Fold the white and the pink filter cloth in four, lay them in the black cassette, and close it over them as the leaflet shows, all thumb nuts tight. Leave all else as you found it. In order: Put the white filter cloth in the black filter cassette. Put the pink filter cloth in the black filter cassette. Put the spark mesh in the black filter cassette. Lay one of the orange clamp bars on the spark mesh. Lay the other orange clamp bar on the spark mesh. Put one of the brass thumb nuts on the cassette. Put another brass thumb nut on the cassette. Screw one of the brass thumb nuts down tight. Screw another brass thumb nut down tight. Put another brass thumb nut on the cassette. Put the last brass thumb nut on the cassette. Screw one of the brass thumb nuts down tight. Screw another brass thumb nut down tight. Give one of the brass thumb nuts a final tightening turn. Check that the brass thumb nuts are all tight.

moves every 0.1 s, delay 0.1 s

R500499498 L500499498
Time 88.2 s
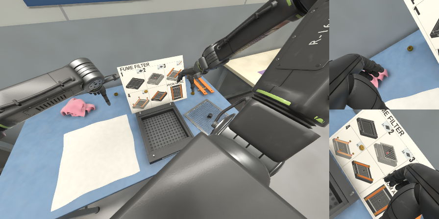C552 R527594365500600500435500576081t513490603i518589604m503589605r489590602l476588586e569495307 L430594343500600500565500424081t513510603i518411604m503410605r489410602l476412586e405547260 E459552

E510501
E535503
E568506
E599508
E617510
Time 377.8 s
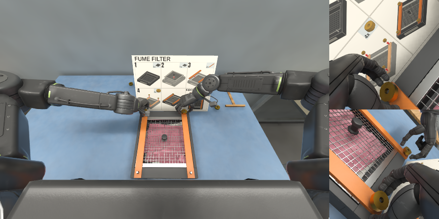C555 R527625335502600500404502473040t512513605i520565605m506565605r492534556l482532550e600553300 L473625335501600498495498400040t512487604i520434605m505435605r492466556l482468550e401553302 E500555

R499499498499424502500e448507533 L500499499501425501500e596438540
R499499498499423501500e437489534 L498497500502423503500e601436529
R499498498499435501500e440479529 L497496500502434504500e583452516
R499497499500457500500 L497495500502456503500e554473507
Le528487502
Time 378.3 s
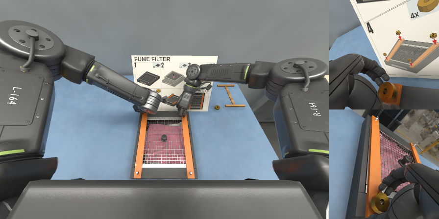C555 R526625334499600500463499407040t512513605i520565605m506565605r492534556l482532550e580551310 L473625335501600500575499434040t512487604i520434605m505435605r492466556l482468550e432534312 E500555

hold
hold
hold
hold
R500501499t500506500i499495501m499495501 L500501499t500494500i500505500m500505500e503498500
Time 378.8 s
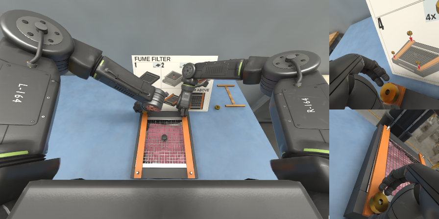C555 R526624334500600500470500405040t512513605i520565605m506565605r492534556l482532550e578549311 L473625335500600500580500440040t512487604i520434605m505435605r492466556l482468550e436532313 E500555

R500501499500501499500t500511500i499490501m499490501 L499502499500501500500t500489500i500511500m500510500e505496500
R500501499500502500500t501510498i499495499m500496499r500500499l500501499 L499501499500502500500t501490499i500504500m500504500r500500499l500499500
R500501499500502500500t500501500i500498500m500498500r499500500l500501500 Lt500499500r500501500
R500500499500502500500t500502499i500497499m500498499 L499500499500502500500i500503500m500503500r500501500
R499500499500506500500t502518495i499489498m500489497r500500499l500500499 L499500499500506500500t501488497i499507499m500506499r500500499
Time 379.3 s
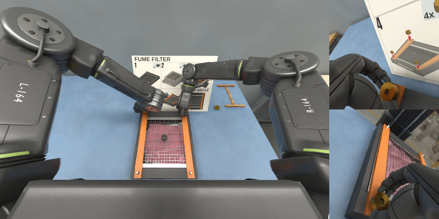C555 R526625335500600500468500405027t512520604i520559605m505559605r491534555l482533550e578550311 L473625335500600500579500439028t513481604i520440605m505441605r492467555l482467550e437531312 E500555

R499499499500524500500t504533486i498482494m499482493r500500497l500500498e515498494 L499500499500524500500t503472490i498514496m500513495r500500498l500500498
R500500499500546500500t505539481i498479492m499480491l501500498 L499500499500546500500t505460481i498519493m499517492r500500497
R500499499500563500500l501500498e548502478 L500499499500563500500e457494488
R499499500500572500500m500480491r500500498l501501498e554505470 L500499499500572500500t505461481i498520493m500516493r500500498l501500498e433511483
R499499500500575500500t504534484i496484494m500482492r500500498 L500499498500575500500t505463481i497519493r500500498e416527476
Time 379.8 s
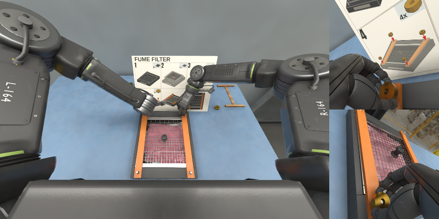C555 R526625335501600500422501438019t512523604i522554604m505556605r491534552l482533547e590550306 L473625335500600499533499406020t513477604i520444605m503446604r492467552l482467547e426530310 E500555

R499499500500574501500t504528488i495487496m499485494r500500498l500500498e541489471 L500499499501574499500t504467485i497518494m501514494r500500498l501499498e414535469
R500499500500563502500t503522492i496491497m498488495r500500498l500500498 L500499499501563499500t503473489i498514495m500511495r500500498l500500498e429532469
R500499500501550503500t502516495i497493498m499492497r500500498e514480486 L500499499502550499500t502479493i499511497m500509497r500500498l500500498e451524474
R500499501501539502500t500512497i498494498m500494498r500501498l500500498 L500499499501539499500t502485496i499509498m501506498r500500498l500500498e467515480
R500499501501534501500t499509498i498495499m500495499r500501498l500501498 L500499499501534499500t501488497i498507498m501505498r500499498e478508485
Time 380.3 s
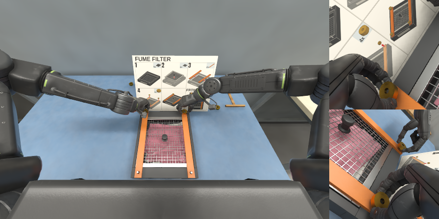C555 R526625335501600500401501510021t514522604i521555605m505556605r492534549l482534545e601545298 L473625335499600499458499409021t512477604i520443605m504445605r492467550l482467545e403539302 E500555

R501500500500531500500t499511497m500494498e476456506 L500500499500531499500t501490497i499506498m501504498l500499499e487502491
R501499499500527501500t499518495i498492498m500492498r500501499e483470504 L500500498500528499500i499507498l500499499e494498494
R500499498500524501500t500521493i498490497m500491497 L501500498500525500500t501485495i499511497m500508497r500499499e499493498
R500500499500522501500t500525491i498487496m499488496r500501499 L501500498500523500500t502476491i498516495m499513495
R500500500501522500500m499488495r500501499 L502500498499521500500t504466484i497522492m499518492r499499500
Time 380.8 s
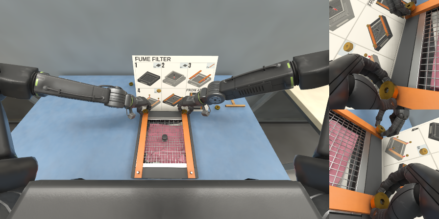C555 R526625334500600499413501549021t513522604i519555605m505556605r492535547l482535543e599535297 L473625335500600500424500435021t512477604i521443605m505444604r492466547l482465543e398539297 E500555

R501499500501522500500 L501499497499521500500t505465483m499518492r499499500e523472509
R501499501501522500500t502523492i499489497 L500499498499520500500m500518492e521476508
R501499501501522500500t502520493i499491497m500490496 L500499499500521500500t507470487i496518494m501515494r500499499e510492505
R501500500501527500500t501518495i499492498m500492497 L501500499501525500500t507474489i497515495m501513495r500499499
R501500500501533500500t501516495i498493498 L501500498500532500500t506478492i497513496m500511496e475551493
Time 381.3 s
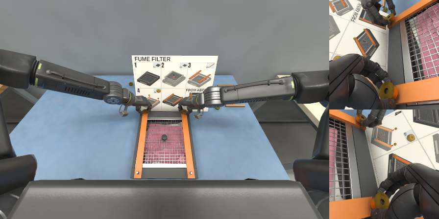C555 R526625334500600499432501573021t513522604i520555605m505556605r492536547l482535543e604546295 L473625335499600500408499460020t512477604i520443605m505445604r491464547l482465543e402534299 E500555

R501499500501538500500t500515496m500493498 L500500497499537500500t503482495i498511497m500508498
R501500501501543500500t501514496i499494498 L499500497499544499500t502486496i499509497m500505498
R501500500501554500500e476515522 L500500497499555499500t501488497i499508498m500505499
R501500500500564500500t500515496i499493498e460506532 L500500497499565499500t500490497
R499500499500571500500t500518495i498492498m500492497e433473542 L500500497498572499500t501486496i498512497m501508497
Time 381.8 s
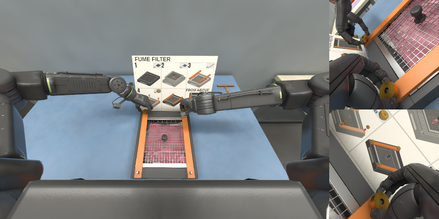C555 R526625335500600499479501598022t513522604i521556605m505556605r492536547l482535543e602553298 L473625336498600501401498511022t513477604i520442605m504444605r491464547l482465543e397550298 E500555

R499500499500574499500t500522493i498489497m499490496e412446542 L500500497498575499500t502479493i498515495m500511495e549513531
R501500499501576498500m499489496e400435534 L500500497498577499500t503475491i498517494m500513494e559497534
R502499499501570497500t503521493e409446521 L499499497498570499500t503474490i498517495m500513495e561484531
R502498499502550497500t504521493m500488496 L499499497499550500500t504471488i498518494
L499499498t504472489i499517495m500513495
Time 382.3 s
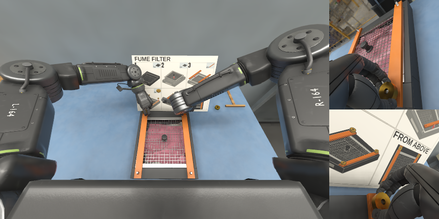C555 R526625335499600499573501569021t511522604i520554605m505556605r492536547l482535543e568535312 L474625335501600500459500591021t512477604i519444605m505445605r491464547l482465543e418552310 E500555

Lt505473490i499516495m500512495
R501499499500504499500t503519494i498492498m500491497 Lt504476491i499513496m500511496
Rt502517495i498493498m500492497 Lt504479493i498511497m501509497
Rt502515496i498494498m500493498 Lt503483495i499509497m501506497
Rt501514496i499494498m500494498 Lt503486496i499508498m501505498
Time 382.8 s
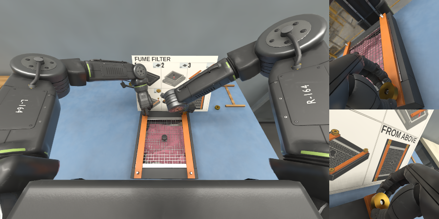C555 R526625335500600500579500561021t512522604i520555605m505556605r492536547l482535543e564534312 L474625335501600500468500595021t512478604i520444605m505445605r491464547l482465543e420551312 E500555

Rt501509498i499496499m500496499e497498500 Lt502491498i499505499m500504499
Rt500502500i500499500m500499500 Lt501498500i499501500m500501500
R501499499500499500500t500499500i500501500m500501500e494493499 L498500498500499501500t500501500i500499500m499500500
R500499499500498500500i500501500m500502500 L499500498500498501500t500501500i500499500m500499500
R500499499500491500500t500499500i500502500m500502500 L499500498500491501500t500501500i500498500m500498500
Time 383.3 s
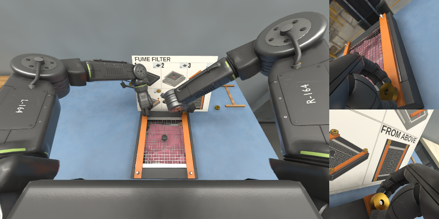C555 R526625335500600500579500561025t512519605i520556605m506557606r492536547l482535543e564533312 L473626335501600500468500595025t511480605i520443606m505443605r491464547l482465543e420551312 E500555

R500499499500471500500t500498500i500503500m500503500 L499499499500471501500t501502500i500497500m500498500e481499492
R501499499500450500500t500494500i500507500m500506500r500500501l500500501 L500499499500450501500t501506500i500494500m500493500r500500501l500500501
R500499498499434500500t500492500i500508500m500507500r500497503l501498502e549498487 L500498498500435500500t502507500i500494500m500492500r500503503l501502502
R500499496499427500500r500498505l500498504e573514481 L500498498500427500500t501505500r500502505l500501504
R500499497500424500500t500498500r500499503l500499503e586529474 L500498498500424499500m501498500r500501503l500501503e453491469
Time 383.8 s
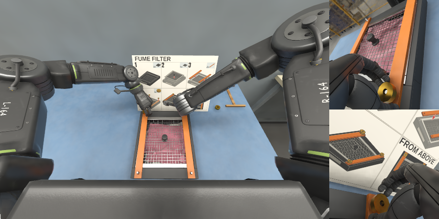C555 R526625335500600499538501592039t513513605i520564606m506564606r492534549l482534544e570529310 L473625335499600501426498567038t512486605i520436606m505436605r492466549l482466544e412550308 E500555

R501498498501427501500t500501500r500500502l500500502e583535468 L501497499500427498500r500500502e461489471
R503498499502440501500r500501503l500501503e566529470 L502497499500440497500r500500502l500500501e473489477
R503497500503453502500e547521474 L502497498500453497500t500499500l500500501
R502498500502463502500t500501500r500500503e530513481 L502497498500464498500r500500502l500500501e499476495
R501499500501468501500l500500501e518508487 L501498499500468499500r500500502l500500501
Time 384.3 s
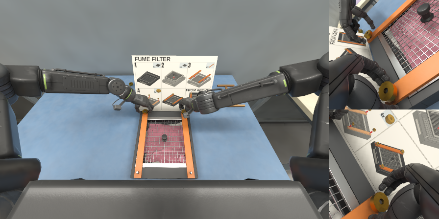C555 R526625335501600499457501590040t513513605i520566605m506566606r492535554l482534549e597539300 L473625335499600500401499488040t512487605i520435606m506435605r492466553l482467547e398545299 E500555

R500499500500470501500l501499501e511502491 L500499499500471499500l501500501e523457506
R500499500500473501500r500500501e505498495 L500498498500473499500r500500502l501500501
R500499499500475501500 L501498496500476499500l500500501e499495498
R500499499501477501500e493485502 L501498496500477499500l500500501e483521493
R499499499501477501500 L500499498500477499500l500500501e475536490
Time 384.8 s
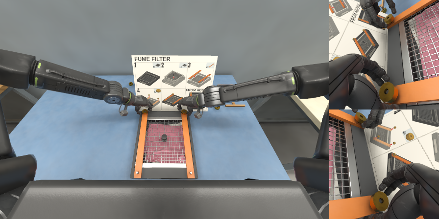C555 R526625335500600499426501567040t513513605i520566605m506566606r492534555l482533550e601540296 L473625335499600499412499453039t512487605i520435606m506435605r492466555l482467549e402532299 E500555

R499499499500477500500e477471509 L499499501501476499500
R501499501500478500500e480477508 L499499501501476500500e482536492
R500499502501477500500 L499499501501474500500
R499499502501469500500 L500499500501467500500
R499499499501460500500e526563493 L500499500501459500500
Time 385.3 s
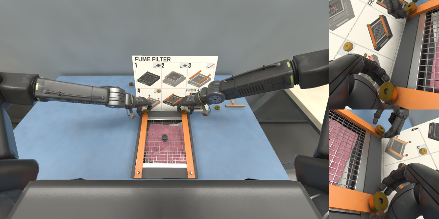C555 R527625335501600500409501541040t513513605i520566605m506566606r492534556l482533550e597532298 L473625335500600499432499427039t512487605i520435606m506435605r492466556l482467550e395546296 E500555

R501498497499450501500 L501499500501451500500
R502497497499440502500 L501499500501441500500e527514524
R501498498499431502500 L501499499501433500500e545497535
R499498498499426503500e464524527 L501499498501428500500e572466544
R499499498499424502500e451513532 L501499499501425501500e593442543
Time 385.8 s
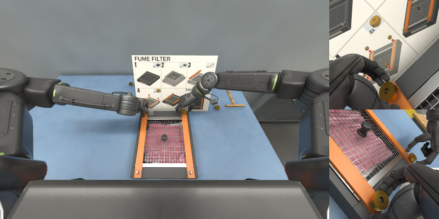C555 R527625335502600501409502460040t513513605i520566605m506566606r492534556l482533550e598554301 L474625335501600498508498400039t512487605i520435606m506435605r492466556l482467550e405551304 E500555

R498499498499423502500e441496534 L499498500501424502500e601436533
R499498498499430501500e436480530 L497496501502429503500e590448520
R499498499500451500500 L497495500502450503500e562467509
R499497499500473499500 Le535483503
L498497499500488502500
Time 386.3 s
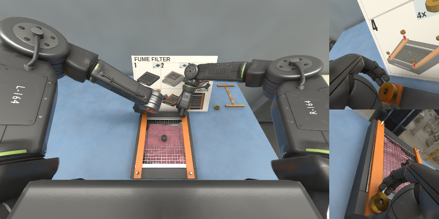C555 R526625334499600500466499406040t513513605i520566605m506566606r492534556l482533550e579551311 L473625335501600500578499437039t512487605i520435606m506435605r492466556l482467550e434534313 E500555

L499499499
hold
hold
hold
R500501499t500504500i500496500m500495500 L500500499500501500500t500496500i500504500m500504500e503498500
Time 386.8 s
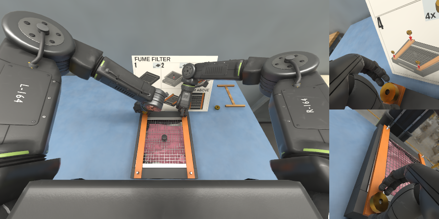C555 R526625335500600500470500405040t513513605i520566605m506566606r492534556l482533550e578550311 L473625335500600500580500440039t512487605i520435606m506435605r492466556l482467550e436533313 E500555

R500502500t500510500i500490500m500490500 L500501499t500490500i500505500m500505500e505497500
R500502500500501500500t500506499i500497499m500497499 L500501499500502500500t500495500i500506500m500505500e505495499
R500501499500502500500t501519495i499491498m499491497r500500498l500500499 Lt500495500i500506500m500506500e503499500
Rt500503500i500499500m500499500r500499500l500500501 L499500499500502500500t500500499i500505500m500505500
R500499499500506500500t501507499i499495500m500495499l500500499 L500500499500506500500t500495499i500502499m500502499
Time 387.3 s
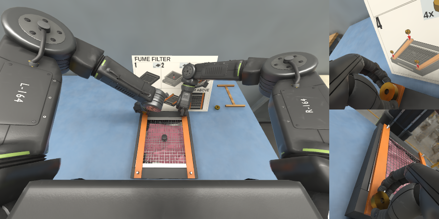C555 R526626335500600500468500405024t513523604i520559605m505559605r492534555l482533550e578550311 L473625335500600500579500439026t513480605i520442606m506442606r492466556l482467550e437531313 E500555

R500499499501524500500t502522492i499488497m500488496r500500498l500500498e515495494 L500500499500524499500t502479493i499509497m499508496r500500498l500500499
R500500499501546500500t505536482i498480493m499481491 L500500499500546499500t504465485i498516494m499514493l501500498e480488492
R501500499500563500500t505536481m499481491l501500498e548501477 L500500499500563500500t505461480i498520493m499517492r500500497e457496489
R501499499500572500500t506537480i497479492m499480491r500500498l501500498e556506471 L500499498500572500500i498519493l501500498e432511483
R500499499499576501500t508536481m499481492r500500498 L500499498500575500500t506461480i498520492m500517493r500500498l500500498e415527476
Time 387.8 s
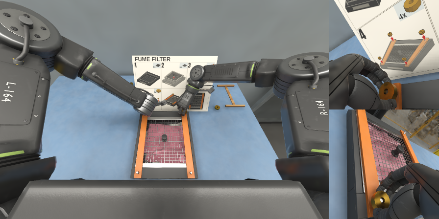C555 R526626335501600501429501430020t510525603i522557605m505557604r492534553l483533547e585549308 L473626335500600499542499409020t512477604i520444605m505445604r492466553l482467548e431529311 E500555

R500499499500575501500t509533484i496481494m499482493r500500498l500500498 L500499499501574499500t506465483i497519493m500515494r500500498e414534469
R499499499500563502500t509528488i495484495m499485495r500500498l500500498e529484477 L499499499502563499500t506468485i497517494m499514494r500500498l500500498e429531469
R500499499500550502500t508523491i495487496m500489496r500500498 L499499499502550499500t507474490i497513496m499512496r500500498e450524474
R499499499500540502500t506518494i496489497m500493498r500500498l500501498 L499499499502540499500t507478493i498511497m499509497r500500498l500499498e467515480
R499499499501535501500t504514496i497491498m501495499e485460503 L500499499501535499500t506481494i498510497m500507497r500500498e478508485
